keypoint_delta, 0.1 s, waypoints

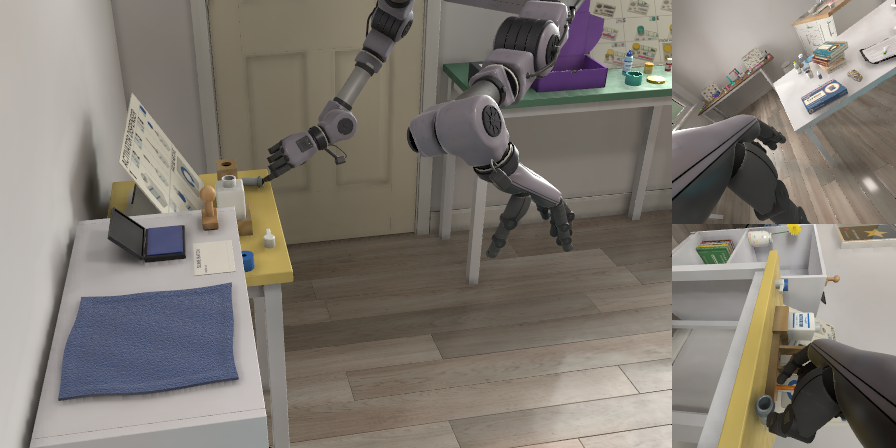R -178 864 1842, -80 58 15, -32 -20 -93, 22, tips 15 20 124, 23 72 126, 5 43 74, -11 40 66, -27 38 60. L 283 599 1013, -1 100 -2, -97 -2 -26, 96, tips 15 12 123, 26 -105 124, 5 -106 125, -16 -106 122, -40 -102 103. Base. Camera 1649, -1 48 88, 100 1 0

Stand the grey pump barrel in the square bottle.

R490511503501501504498499496t500499500i500500500m500500500r500500500l500500499 B500500500
